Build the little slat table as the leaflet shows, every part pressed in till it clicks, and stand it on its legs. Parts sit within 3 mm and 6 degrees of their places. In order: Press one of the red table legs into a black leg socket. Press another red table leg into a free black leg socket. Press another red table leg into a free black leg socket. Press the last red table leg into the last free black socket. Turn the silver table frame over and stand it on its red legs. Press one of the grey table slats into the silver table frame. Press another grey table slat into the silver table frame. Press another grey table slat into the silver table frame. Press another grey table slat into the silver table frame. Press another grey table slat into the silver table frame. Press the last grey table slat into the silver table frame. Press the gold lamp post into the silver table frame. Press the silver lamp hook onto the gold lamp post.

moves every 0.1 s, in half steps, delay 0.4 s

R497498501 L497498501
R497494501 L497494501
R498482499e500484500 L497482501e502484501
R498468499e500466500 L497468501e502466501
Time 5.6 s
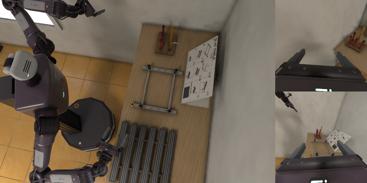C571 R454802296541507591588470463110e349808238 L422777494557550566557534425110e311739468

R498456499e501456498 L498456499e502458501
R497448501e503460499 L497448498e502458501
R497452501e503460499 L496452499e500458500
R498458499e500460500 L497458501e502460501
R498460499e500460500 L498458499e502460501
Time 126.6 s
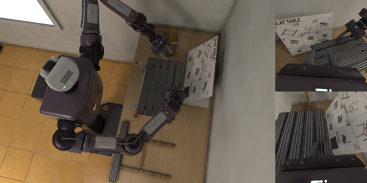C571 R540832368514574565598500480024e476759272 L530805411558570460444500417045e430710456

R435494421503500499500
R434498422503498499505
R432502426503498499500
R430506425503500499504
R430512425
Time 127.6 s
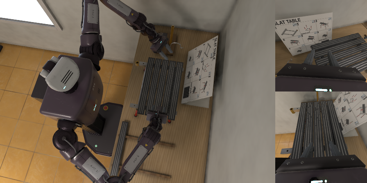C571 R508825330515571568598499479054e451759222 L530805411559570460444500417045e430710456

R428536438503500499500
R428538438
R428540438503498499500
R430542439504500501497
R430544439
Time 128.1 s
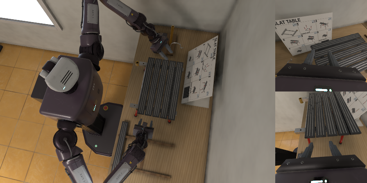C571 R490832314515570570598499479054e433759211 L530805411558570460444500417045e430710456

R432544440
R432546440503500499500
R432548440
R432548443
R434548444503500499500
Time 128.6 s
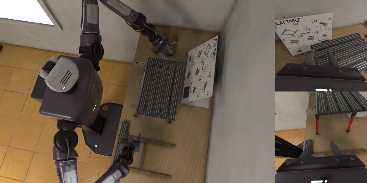C571 R469845295515568572598500479056e408755204 L530805411558570460444500417045e430710456

R437548446
R446546452
R463542468
R479536484
R492520494
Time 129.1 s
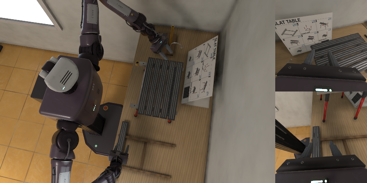C571 R451858279516566574598500479056e398752204 L530805411559570460444500417045e430710456

R498504499500500500500
hold
hold
hold
R501516513
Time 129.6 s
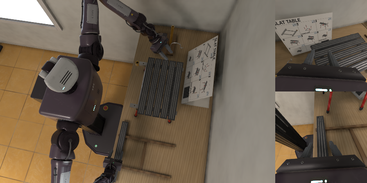C571 R444867273516566574598500479056e399754204 L530805411558570460444500417045e430711456

R504532522
R505536518500498500500
R502532508500498500460
R499520504500500500460
R497508501500500500460
R498502499500500500460
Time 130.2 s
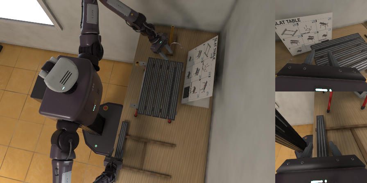C571 R445872276515566574598500480056e403759205 L530805411559570460444500417045e430711456

R498500499500500500490
R498500499500500500490
R498500499500500500490
hold
hold
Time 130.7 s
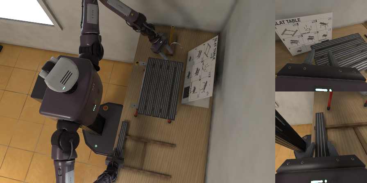C571 R445876277515565574598500480043e405761205 L530805411559570460444500417045e430710456

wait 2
R497478501
R497456508
R498450535
R500452565
R501458585e516502501
R505462594
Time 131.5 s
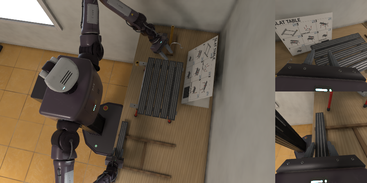C571 R445871277515566574598500480043e402758205 L530805411558570460444500417045e430710456

R506464595
R502466595
R504466596501500498500
R504466596
R502464595
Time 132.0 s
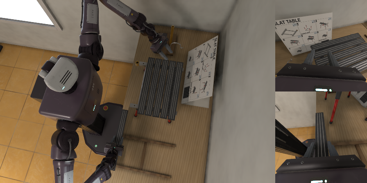C571 R446860300515566574598500480043e406760205 L530805411558570460444500417045e430710456

R505462594
R507462594
R508460592e569542541
R511456589
R515452587
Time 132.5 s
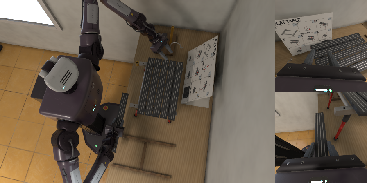C571 R448850327515565574598500480043e418771210 L530805411559570460444500417045e430710456

R522446579
R531442573
R543446569
R554454567
R566466563
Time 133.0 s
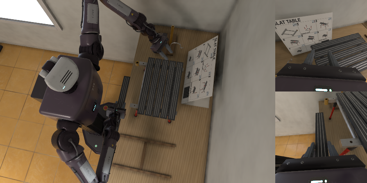C571 R453838352515565574598500480043e437781224 L530805411558570460444500417045e430710456

R572476562
R571484556
R565490550
R549500535
R527508520
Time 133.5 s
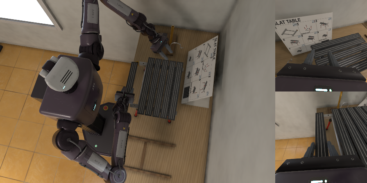C571 R469827371515565574598500480043e456782243 L530805411558570460444500417045e430710456

R512506508
hold
R498498496
hold
hold
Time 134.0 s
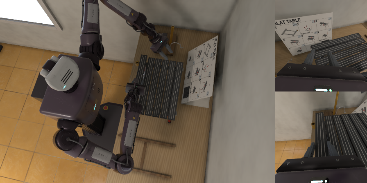C571 R481828380515565574598500480043e462781253 L530805411558570460444500417045e430710456

hold
R499508497
R498518496
R498518496
R497512498
R498506499
R499502502
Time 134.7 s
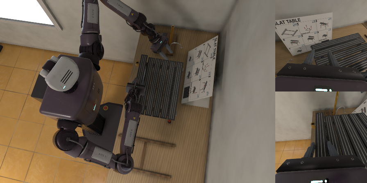C571 R482829380515565574598500480043e462782252 L530805411558570460444500417045e430710456

R497500501
R497500498500500500514
R498500496500500500508
hold
hold
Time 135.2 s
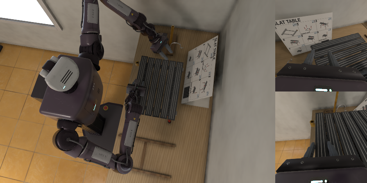C571 R482832380515565574598500480043e461782253 L530805411558570460444500417045e430710456

hold
R498498499
hold
R498494499
R497488498500500500473
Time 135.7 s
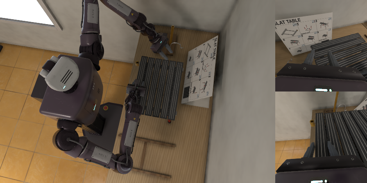C571 R482832380515565574598500480051e461782253 L530805411558570460444500417045e430710456

hold
hold
hold
hold
R498504499
R498510499
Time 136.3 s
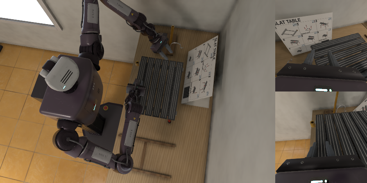C571 R482831380515565574598500480024e462782253 L530805411558570460444500417045e430710456

R497512498
R497510498
hold
R497506498
hold
hold
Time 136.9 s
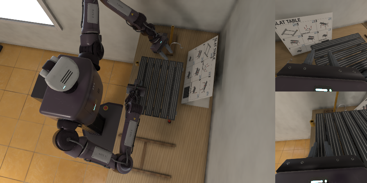C571 R482833380515565574598500480024e461783253 L530805411558570460444500417045e430710456

R498486496
R496464492500500500508
R497446469500502500500
R495448442498506499517
R497460418498508499500
R495478403499506502518
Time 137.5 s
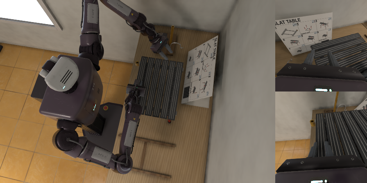C571 R482830380515565574598500480024e462781252 L530805411558570460444500417045e430710456

R495494398499506502500
R494508400497506501500
R493516402497506501500
R493520402497506501500
R490524402499506502500
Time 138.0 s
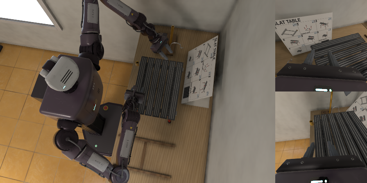C571 R481821360519566573597500475044e453774232 L530805411559570460444500417045e430710456

R490526402500506500500
R490528402498506499500
R489530404497508501500
R487532405497508501500
R487534405497506501500
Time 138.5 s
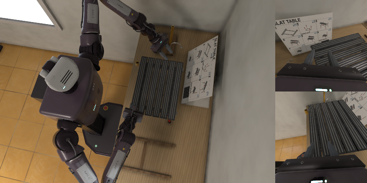C571 R480826333523567570595500469044e431768213 L530805411559570460444500417045e430710456

R485534406499508502500
R484534408499508502500
R484534412497508501500
R485530421497506501500
R486526438497506501500
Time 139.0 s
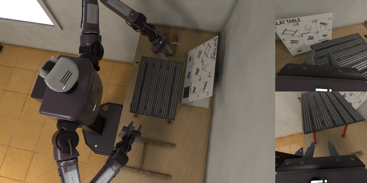C571 R477835306527569567593500462044e410759205 L530805411558570460444500417045e430710456

R489518459
R493508478
hold
hold
R499500502
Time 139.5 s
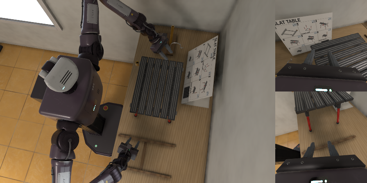C571 R473843285531571564590500456044e400752204 L530805411558570460444500417045e430710456

hold
B494503500
B483509500
B472515499
B462521499
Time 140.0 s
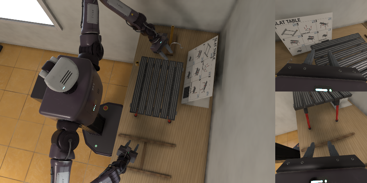C571 R473844284531571564590500456044e399752204 L530805411558570460444500417045e430710456

B454525500
B449527500
B447528500
B447529499
B450527499
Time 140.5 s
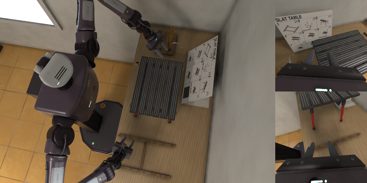C571 R460844293531570564590500456044e384751216 L518805420558571460444500417045e415709468

B456524499
B464520500
B473515500
B484508500
hold
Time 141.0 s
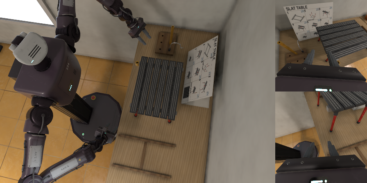C571 R437844313531571563590500456044e364752233 L495805440558570459443500418045e396710485

hold
hold
hold
hold
hold
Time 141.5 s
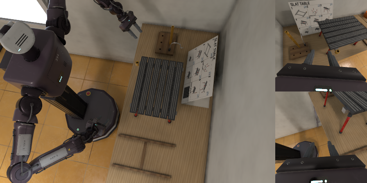C571 R426843323532571563590499456044e353752242 L483805449559570459443500418045e385711495

hold
hold
hold
hold
L514508512500494500500
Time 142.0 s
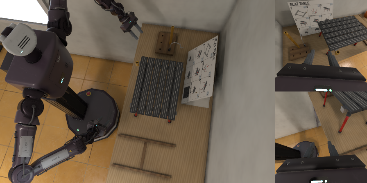C571 R426844322531571563590500456044e353752242 L484805449558570460443500418045e385710494

L534520525499486497500
L552530537499480494500
L567538547499476494500
L577544551498474496500
L578546552498474496500
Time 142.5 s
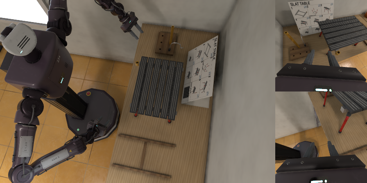C571 R427844322531571564590500456044e353752242 L486806449559571461445500417045e386711495

L578546549499476494500
L577546546501478496500
L577546546501480496500
L579546543501482496500
L576548534499484497500
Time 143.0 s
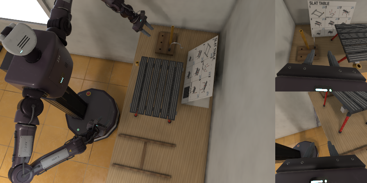C571 R427844322531571563590500456044e353752242 L508818463570567475466500406045e397735499

L569548522499488497500
L552536508501494498500
L534524499
L517510497
hold
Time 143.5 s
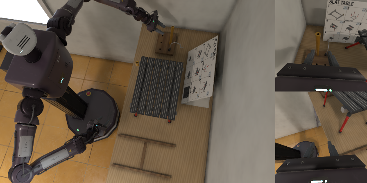C571 R427844322531571563590500456044e353752242 L530833475575565486483499402045e408763493

hold
hold
hold
hold
L508508498
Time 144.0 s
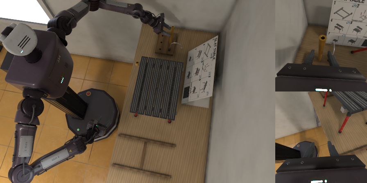C571 R427844322531571563590500456044e353752242 L537838475575565488484500401045e412768489

L519518496
L526524493
L529524496501498498460
L525520495501498498460
L518514495500500500460
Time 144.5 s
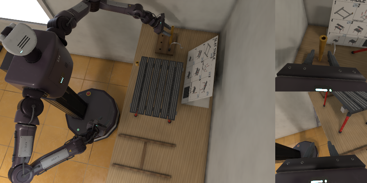C571 R427844322531571563590500456044e353752242 L539840475575565488484500401045e415771487

L508506498500500500460
hold
hold
hold
hold
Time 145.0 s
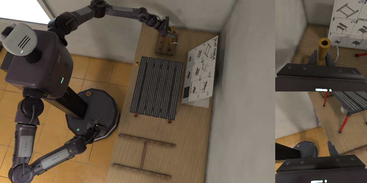C571 R427844322531571563590500456044e353752242 L546845474576564488485500401019e421775480

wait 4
L497500501
hold
hold
L497478501
L497456501
L496436499
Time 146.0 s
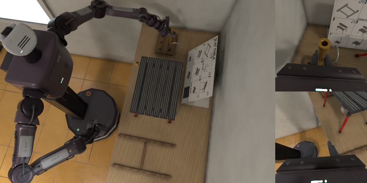C571 R427844322531571563590500456044e353752242 L546845474576564488485500401018e421775480

L490424493500502500500
L476418479500506500500
L463416466500510500500
L456416458500512500500
L452418456500512500500
L450420452498512499500
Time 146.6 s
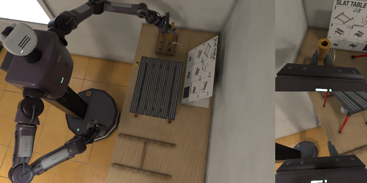C571 R427844322531571563590500456044e353752242 L544831473575564488484500401018e417767487

L447426450499516502500
L443430448500518500500
L439438443500520500500
L434448437497522501500
L430456432497526501500
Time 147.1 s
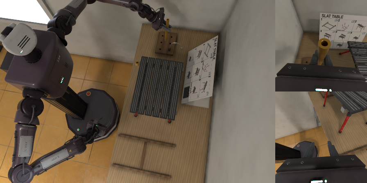C571 R427844322531571563590500456044e353752242 L532809461574564480473500404018e407753496

L428466428500528500500
L424474426500530500500
L424480426500532500500
L423486427500532500500
L422492426498534499500
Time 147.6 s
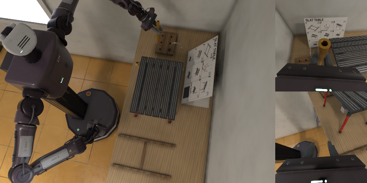C571 R427844322531571564590500456044e353752242 L514794445568564465454500411018e398738499

L423496427497534501500
L434500437499530502500
L446504447500526500500
L461510465500518500500
L472514477500512500500
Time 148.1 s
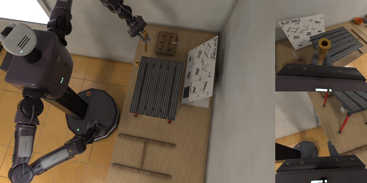C571 R427844322531571564590500456044e353752242 L496791426556564448432501427018e392729500

L483512486500508500500
L488510492500504500500
L493506496
hold
hold
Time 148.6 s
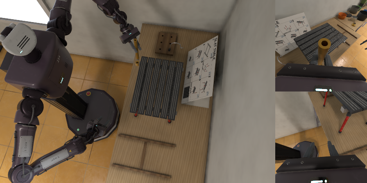C571 R427844322531571563590500456044e353752242 L482793413543565437417500444018e392729500

L497498501
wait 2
L497514501
L497528501
L497530501
L497528501
L497524501
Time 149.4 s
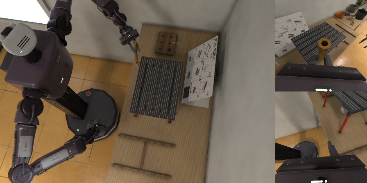C571 R427844322531571563590500456044e353752242 L482795412543565437417500444018e393730500

L494524501
L496522499
L497520501
L497512501
L496510502
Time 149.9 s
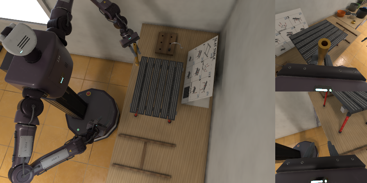C571 R427844322531571563590500456044e353752242 L482803412543565437417500444018e395733500

hold
hold
L496504502499500502520
L496500502
hold
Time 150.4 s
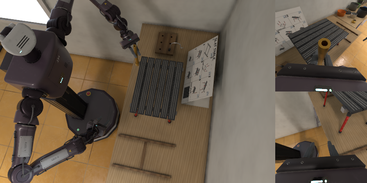C571 R426844322531571564590500456044e353752242 L482806412543564436417501445018e396734500

L496500499500500500500
hold
L495494504
L488484514
L481472528500498500500
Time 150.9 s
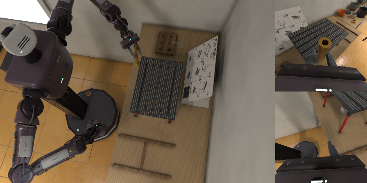C571 R427844322531571563590500456044e353752242 L482806412542564436417500445038e395734500

L479466546501492498500e456442495
L485468559501484498505
L497484563502474501500
L512504558501468503506
R500500500 L529524550502466501500
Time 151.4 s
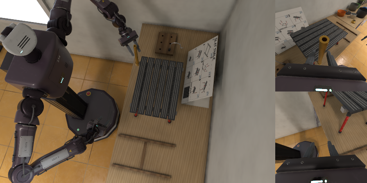C571 R427844322531571564590500456044e353752242 L479801419545564438419501442038e389724499

L539538545502466501507
L543552540502464501500
L547560538502464501500
L552566534502464501500
L556570532503464502500
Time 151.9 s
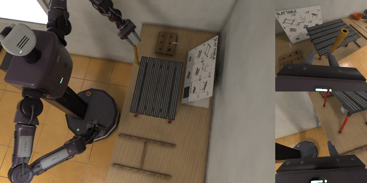C571 R427844322531571564590500456044e353752242 L484804434560566454439500421045e385720498

L558574532503466502500
L559576530502466501500
L558578529503464499500
L556576528503464499500
L554576527502464501500
